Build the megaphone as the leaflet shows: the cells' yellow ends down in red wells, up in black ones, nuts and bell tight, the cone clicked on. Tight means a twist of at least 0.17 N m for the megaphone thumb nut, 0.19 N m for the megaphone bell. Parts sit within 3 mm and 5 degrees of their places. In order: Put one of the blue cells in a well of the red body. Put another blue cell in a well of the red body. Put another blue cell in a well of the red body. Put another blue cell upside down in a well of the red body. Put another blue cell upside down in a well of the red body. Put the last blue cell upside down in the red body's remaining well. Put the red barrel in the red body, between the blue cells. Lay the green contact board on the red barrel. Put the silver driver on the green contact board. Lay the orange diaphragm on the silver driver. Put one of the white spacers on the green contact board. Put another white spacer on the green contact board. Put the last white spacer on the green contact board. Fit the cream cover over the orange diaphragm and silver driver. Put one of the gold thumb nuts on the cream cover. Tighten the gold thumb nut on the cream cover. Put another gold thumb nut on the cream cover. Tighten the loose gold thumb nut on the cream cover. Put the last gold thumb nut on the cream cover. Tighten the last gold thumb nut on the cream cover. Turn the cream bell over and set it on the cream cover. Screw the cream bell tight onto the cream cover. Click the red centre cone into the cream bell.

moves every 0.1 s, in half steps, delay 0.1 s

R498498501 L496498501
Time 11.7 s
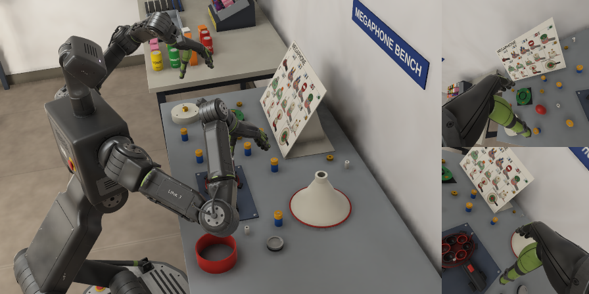C536 R497737570500600500584500554096t515488623i521606624m504606625r487607622l472604602e477733494 L459708652499600501416500445096t515512623i521394624m504394625r487393622l472396602e394692692

R498492501 L498494501
R498480499e500484500 L498482501e500484500
R496464499e499466498 L496464499e500466500
R496452501e500456500 L496452499e501456498
R496448501e505456505 L498448501e501454496
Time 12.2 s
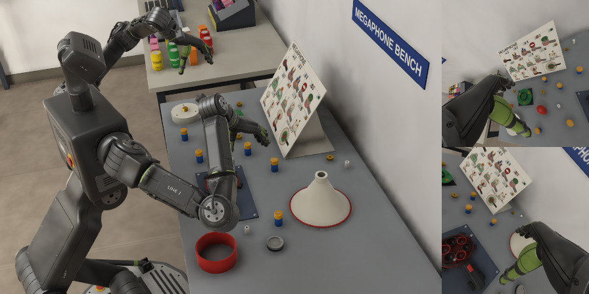C536 R497730570500600500584500554096t515488623i521606624m504606625r487607622l472604602e478726495 L459701652499600501416500445096t515512623i521394624m504394625r487393622l472396602e394686692

R498454501e503462505 L498454501e501460498
R498460501e499464502 L496462501e502464501
R498458501e500460500 L496458501e502460501
R498454501e500456500 L498456501e500458500
R496456499e500458500 L496458499e500458500
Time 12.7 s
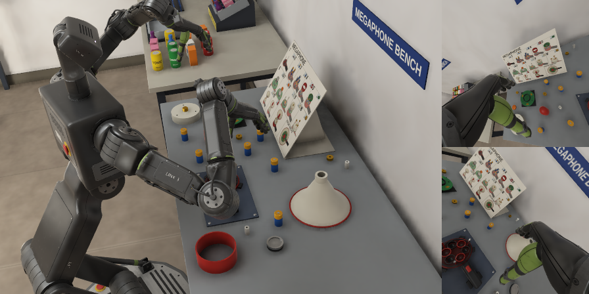C536 R498718570500600500584500554096t515488623i521606624m504606625r487607622l472604602e478715495 L459689653499600501416500445096t515512623i521394624m504394625r487393622l472396602e394675692

R496460499e499460498 L496460499e500460500
R496468501e497464495 L496468501e499466502
R498482501e495476495 L498482501e499480504
hold
hold
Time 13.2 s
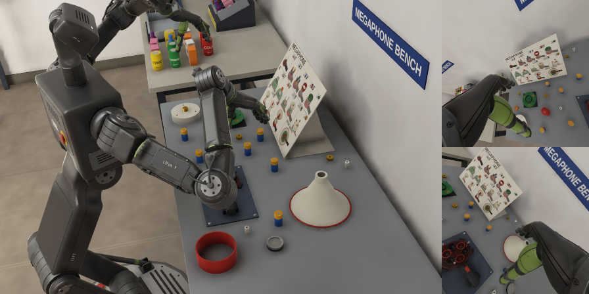C536 R498712570500600500584500554096t515488623i521606624m504606625r487607622l472604602e477708494 L459683652499600501416500445096t515512623i521394624m504394625r487393622l472396602e394667692

hold
hold
hold
R495496503
R494498507503500503500 L496498501
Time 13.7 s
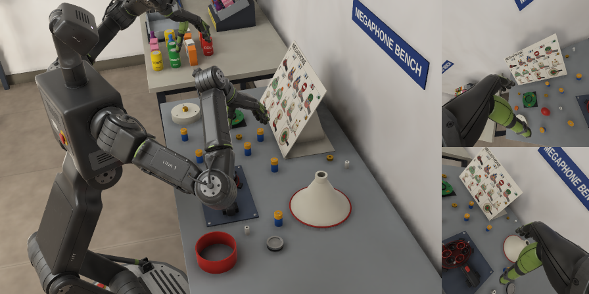C536 R497712570500600500584500554096t515488623i521606624m504606625r487607622l472604602e478708494 L459683652499600501416500445096t515512623i521394624m504394625r487393622l472396602e394667692

R491500512507500506500
R489502518510502509500e500502500
R484504527515502512500
R480504534520504518500e499504502
R474504541522506525500e500502500
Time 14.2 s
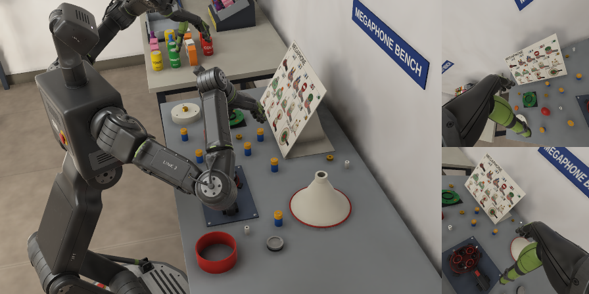C536 R494713576490599512585502553096t515488623i521606624m504606625r487607622l472604602e477709495 L459683652499600501416500445096t515512623i521394624m504394625r487393622l472396602e394667692

R471502544525506530500e501504504
R468500549530508535500e499508502
R462496554533510540500e499510502
R460490557535514547500e498508499
R460486557535516555500e499510504
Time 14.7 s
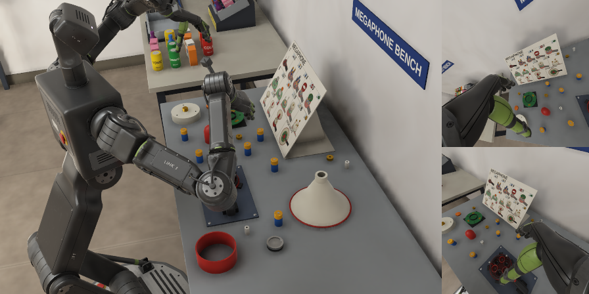C536 R484713591459582540586519548096t515488623i521606624m504606625r487607622l472604602e477710495 L459683652499600501416500445096t515512623i521394624m504394625r487393622l472396602e394667692

R461478558537518564500e498512501
R463470558536520572500e499512504
R468462556535524578500e499512504
R478456552533526586500e498516501
R491450547532528594500e497514503
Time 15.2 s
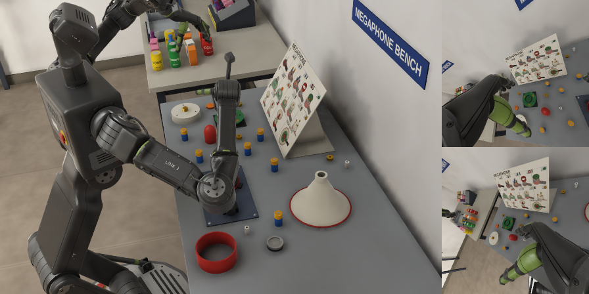C536 R475702608433523570567559545096t515488623i521606624m504606625r487607622l472604602e477714496 L459683652499600501416500445096t515512623i521394624m504394625r487393622l472396602e394667692

R505448543530530603500e497514503
R523450537528530609500e496516505
R541456532525530615500e496516505
R562466525523530620500e496516505
R576478519524530627500e496518505
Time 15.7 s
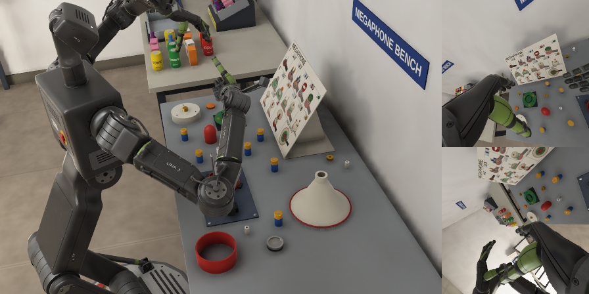C536 R486687618474448581499584554096t515488623i521606624m504606625r487607622l472604602e476718497 L459683652499600501416500445096t515512623i521394624m504394625r487393622l472396602e394667692

R586490513527528630500e498516508
R583494506530526626500e499516510
R574498502532524619500e501514513
R558494501537520609500
R542488499540518598500
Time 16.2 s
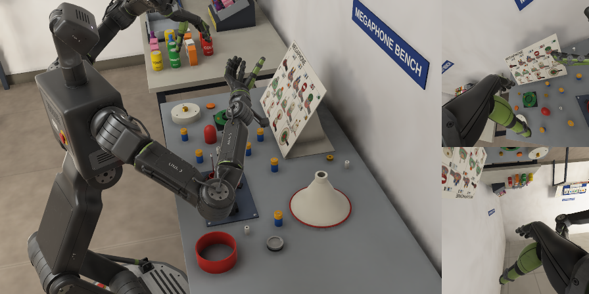C536 R511685619560447560443525579096t515488623i521606624m504606625r487607622l472604602e476721500 L459683652499600501416500445096t515512623i521394624m504394625r487393622l472396602e394667692

R527492499538516589500
R518498496537514585500e510506524
R514508495537514585500e510504524
R508520494535514584500e510502524
R505530489533516586500e510502517
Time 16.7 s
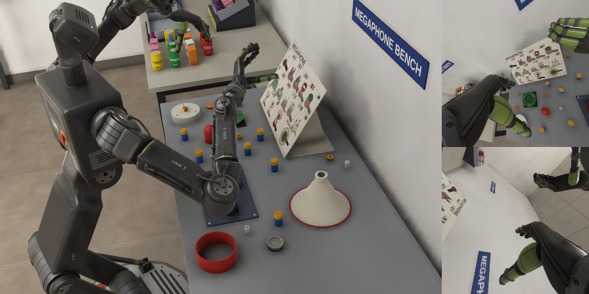C536 R518689617592497539464453581096t515488623i521606624m504606625r487607622l472604602e479722506 L459683652499600501416500445096t515512623i521394624m504394625r487393622l472396602e394667692

R506542477528518586500e508498510
R509544461520520580500e502494494
R507540450511518567500
R503534449503512557500
R499528452499508549500e492486469
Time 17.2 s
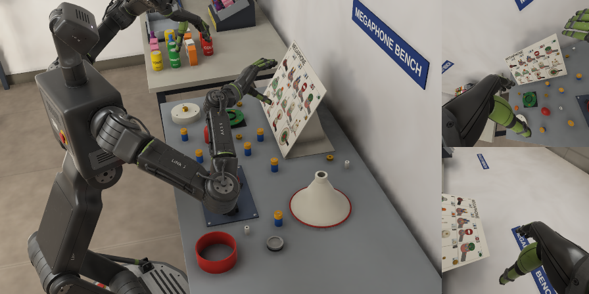C536 R520703607579554529518434573096t515488623i521606624m504606625r487607622l472604602e479719503 L459683652499600501416500445096t515512623i521394624m504394625r487393622l472396602e394667692

R492520454499506543500e490488475
R484518458497504541500e490486475
R478514461498504539500e491484473
R473512464498502537500e490484476
R470510467497500532500e491484481
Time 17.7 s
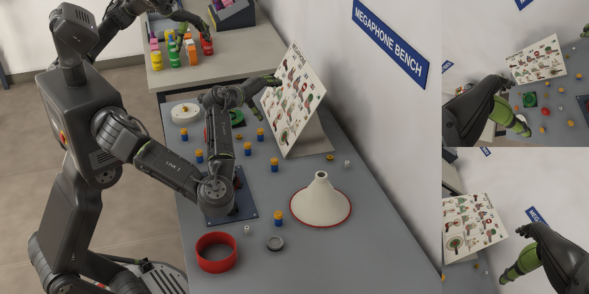C536 R515709595554580526544447572096t515488623i521606624m504606625r487607622l472604602e476715495 L459683652499600501416500445096t515512623i521394624m504394625r487393622l472396602e394667692

R467506470496500530500e493486481
R466506472497500528500e492488483
R465504476495498526500e494488486
R465502478496496524500e493488488
R468498481497498520500
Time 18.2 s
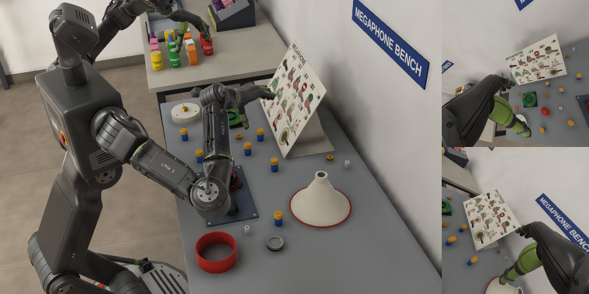C536 R506712588532592523555462575096t515488623i521606624m504606625r487607622l472604602e473711490 L459683652499600501416500445096t515512623i521394624m504394625r487393622l472396602e394667692

R469498483497498518500
R473498486496498515500
R476498487496498514500
R478498490497498510500e496498493
R484498491498498508500e498502499
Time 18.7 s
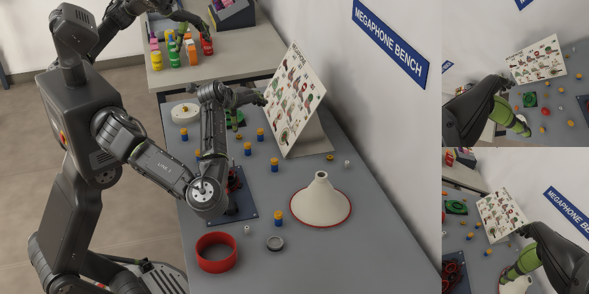C536 R499712583518596521558472577096t515488623i521606624m504606625r487607622l472604602e472708487 L459683652499600501416500445096t515512623i521394624m504394625r487393622l472396602e394667692

R487498494498498506500
hold
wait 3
R496496501
R494494500
hold
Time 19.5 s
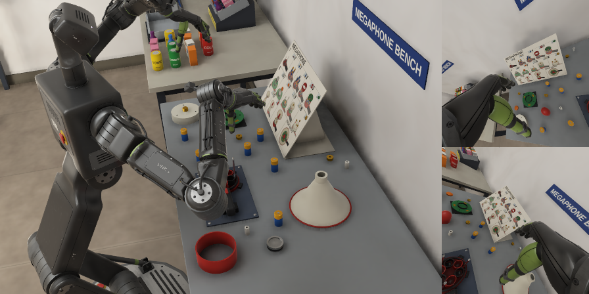C536 R497712583516597521558474577096t515488623i521606624m504606625r487607622l472604602e472708487 L459683652499600501416500445096t515512623i521394624m504394625r487393622l472396602e394667692

hold
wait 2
Ri501500500r500489501l500498501
Ri502500500m501500500r500458494l502476507
Ri502500500m502500500r502437467l506446496
Rm502500500r503450448l507440468
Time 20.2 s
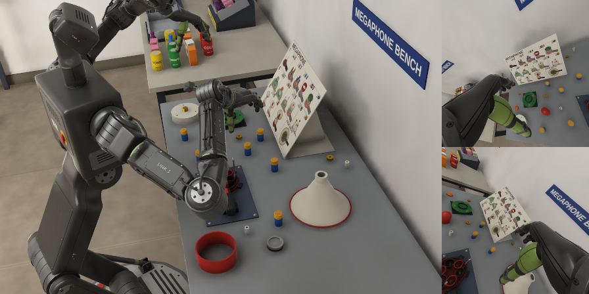C536 R497712583516597521558474577096t515488623i523605624m505606625r488561613l474576609e472708487 L459683652499600501416500445096t515512623i521394624m504394625r487393622l472396602e394667692

Rl505463455
Rl501490465
Rl500500486
R498498501t500501500i501499500m500499500r500501495l500501494
R506514510498500501500t500512501i500485501m500488500
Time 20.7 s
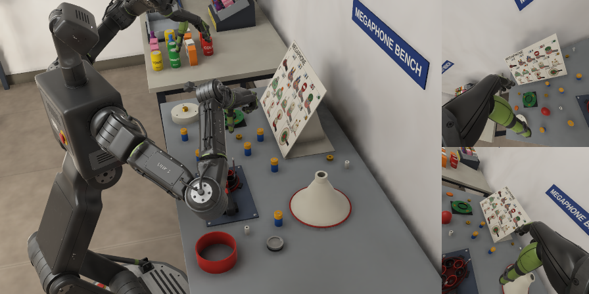C536 R497712583516597521558474577096t515488623i523605624m506606625r490539569l478539562e472708487 L459683652499600501416500445096t515512623i521394624m504394625r487393622l472396602e394667692

R518540524495500505500i500485501
R533566540492498506500t500514501i500487500m500488500
R544586551490498508500t500511500i500488500m500488500
R549598557488498507500t500512500i500488500m500488500
R550602559486498506500t500512500i500494500m500488500
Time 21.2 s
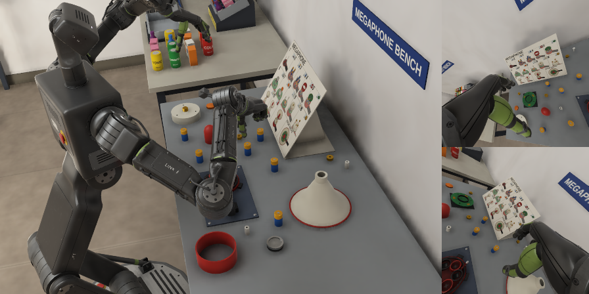C536 R507731593509599513558484580061t515508624i523582625m506586625r490540566l479539560e477720500 L459683652499600501416500445096t515512623i521394624m504394625r487393622l472396602e394667692

R549602557488498507500t500505500i500495500m500495500
R547600554488498507500t500503500m500495500
R544602551488500507500t500503500
R541602548490500506500t500508499i500496499m500495499r500500499l500500499
R530594535493498502500t500500499i500499500m500499500r499500500l501500500
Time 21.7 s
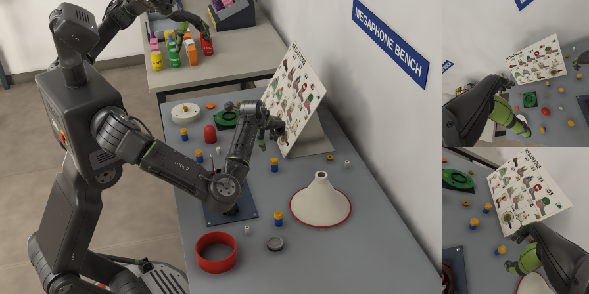C536 R520760607501600501558499582044t515517624i523576625m506577625r490540566l479539559e479731518 L459683652499600501416500445096t515512623i521394624m504394625r487393622l472396602e394667692

R516574517t500508499i500496500m500495499r500500499l500500499
R505544505500500500500t500498500i500502500m500501500r500500501l500500501
R498514499t500498501
hold
R498498499
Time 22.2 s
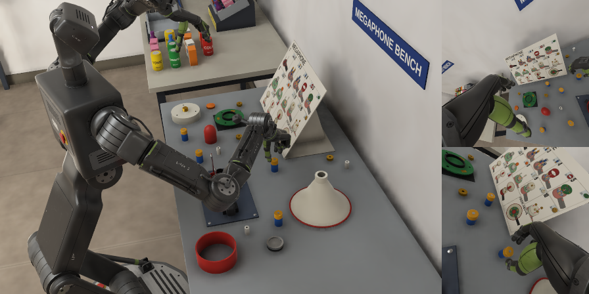C536 R522771610500600500557500582045t515517624i523577625m506577625r490540567l478539560e477735521 L459683652499600501416500445096t515512623i521394624m504394625r487393622l472396602e394667692

Rr500500499
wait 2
R498498499t500502500
R499510502501502498500t500506500i500496501m500496501
R503526505
R501532504t500505500i500495500m500495500
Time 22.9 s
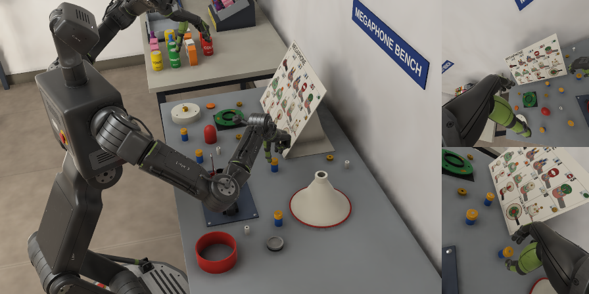C536 R523773610501600500558500581040t515520625i523575626m506575626r490540566l478539560e477736522 L459683652499600501416500445096t515512623i521394624m504394625r487393622l472396602e394667692

R499528502t500505500i500494500m500494500
R498514499t500505500i500494500m500494500
Rt500505500i500494500m500495500
R498498499t500505500i500494500m500494500
Rt500505500i500494500m500494500
